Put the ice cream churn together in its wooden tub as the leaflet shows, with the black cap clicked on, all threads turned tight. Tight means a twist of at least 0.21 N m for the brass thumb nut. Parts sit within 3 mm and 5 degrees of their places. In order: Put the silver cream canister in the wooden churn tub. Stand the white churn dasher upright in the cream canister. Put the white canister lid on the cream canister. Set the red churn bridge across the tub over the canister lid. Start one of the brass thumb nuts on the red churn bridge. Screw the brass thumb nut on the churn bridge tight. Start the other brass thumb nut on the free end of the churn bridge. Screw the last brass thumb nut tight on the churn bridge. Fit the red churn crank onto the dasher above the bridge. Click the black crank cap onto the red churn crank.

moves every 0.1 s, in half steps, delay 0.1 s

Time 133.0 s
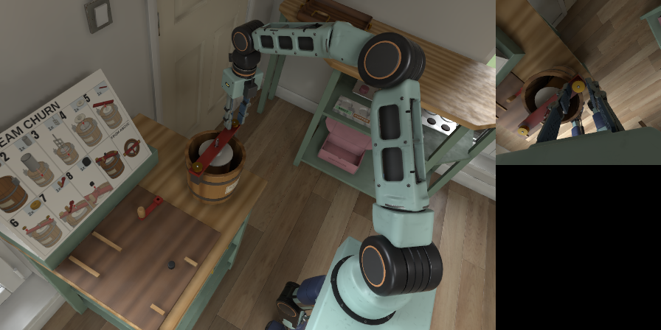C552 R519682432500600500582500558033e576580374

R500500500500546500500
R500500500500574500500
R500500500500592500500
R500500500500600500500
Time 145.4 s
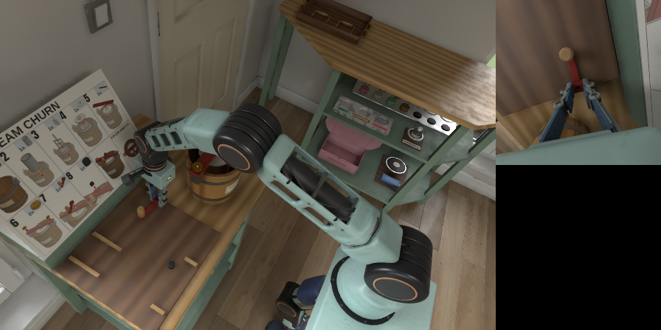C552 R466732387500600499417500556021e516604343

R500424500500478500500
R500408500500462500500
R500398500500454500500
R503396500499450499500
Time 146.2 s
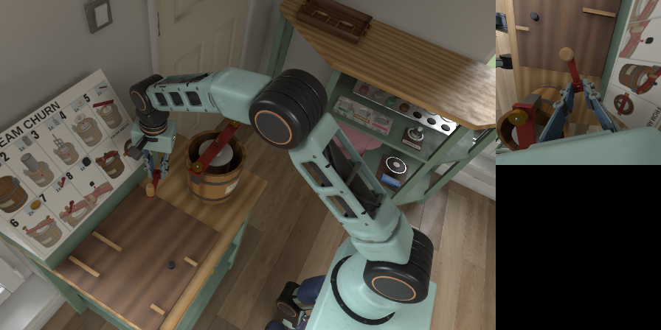C552 R468694389500600500400500505021e529582341

R556426541499442499500
R564438550499444499500
R571452554499446499500
R576460560501448499500
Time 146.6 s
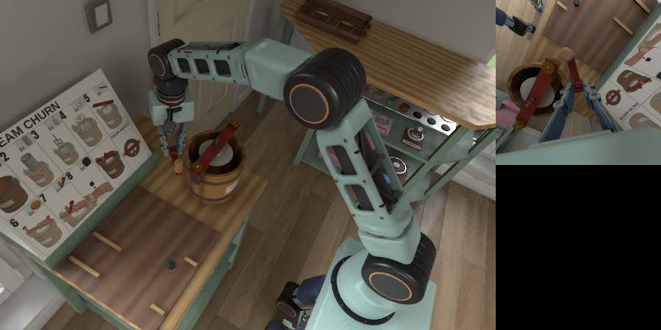C552 R479677397500600499407500462021e540574344

R579470560501448499500
R578476558499446499500
R568490551499448499500
R556504544500454500500
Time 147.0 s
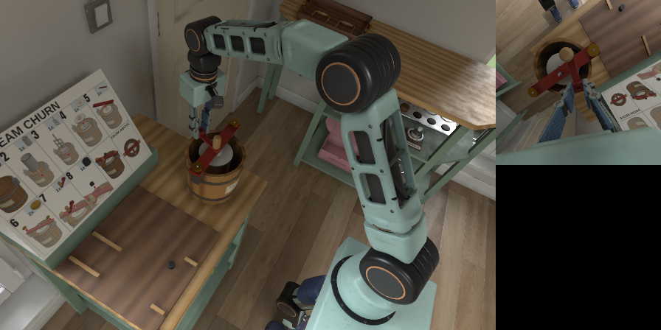C552 R496670409501600499430500429021e551569349

R532514525501466499500
R512516510501480499500
R501512501501490499500
R501508501
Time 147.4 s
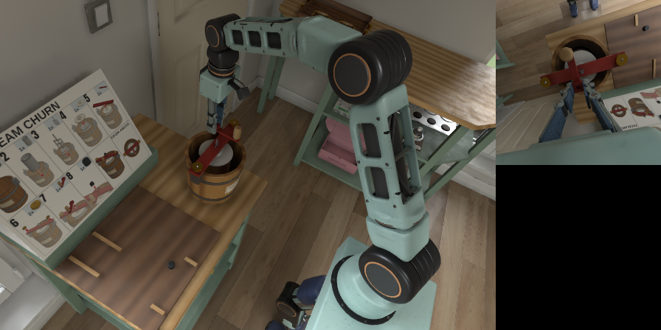C552 R504672416501600500451500413021e555569353

hold
hold
hold
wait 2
R502500496
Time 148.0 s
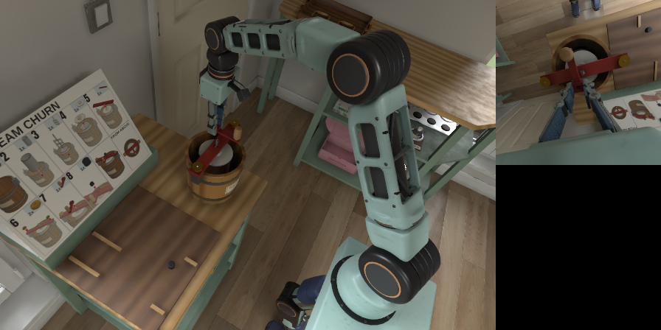C552 R504673416501600500452501412021e555569353

R502502493
R502502490
R503502492
R504502490
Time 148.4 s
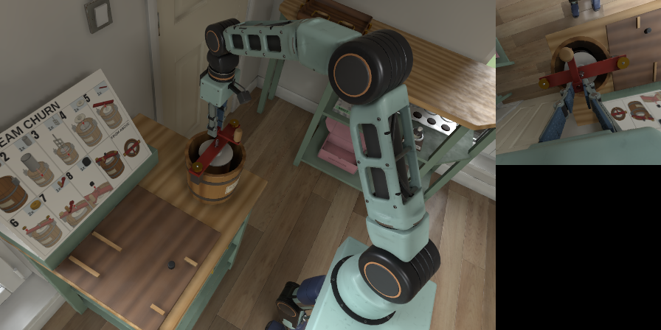C552 R504674414501600500452501412021e555569352

R504502490497500500500
R503502489
R503504492
R504502490
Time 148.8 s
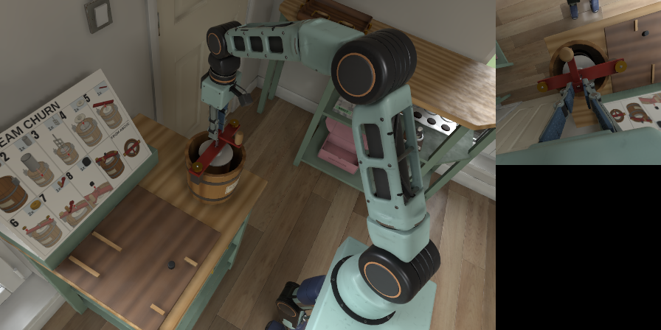C552 R505674412501600499452500412021e556568351

R504502490
R503504492
R502504493
R502506493
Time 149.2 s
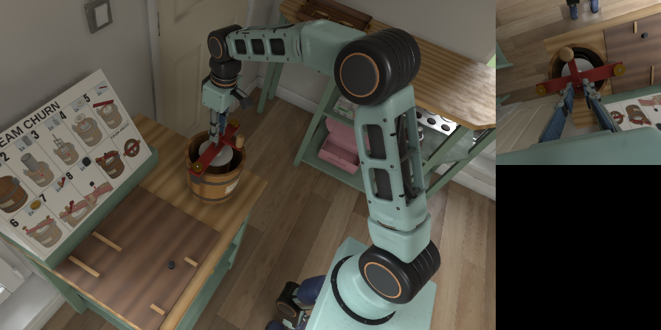C552 R506675410501600499452500412021e557567350

R502508496
R500508500
R500510500
R500510500
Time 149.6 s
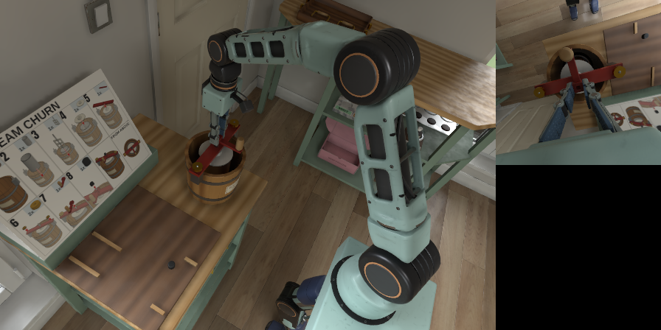C552 R506677409501600499452500412021e556567350

R500510500
R500510500
R500512500
R500512500
